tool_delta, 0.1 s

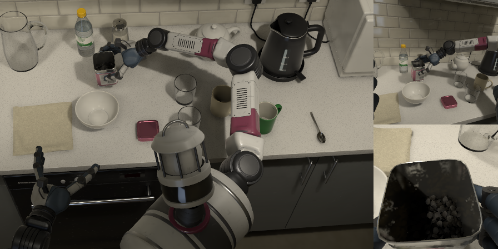R -194 1578 1288, -81 59 -4, -17 -17 97, 68, tips 0 -46 145, 23 39 147, 0 39 147, -23 39 147. L -239 1310 743, 23 7 97, 97 -2 -23, 126, tips 0 76 145, 23 -74 147, 0 -74 147, -23 -74 147. Camera 1695, 5 83 55, 100 -5 0

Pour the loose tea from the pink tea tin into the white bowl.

R514495499499496482485t500521497i500489499m500489499r500488499 L500500500
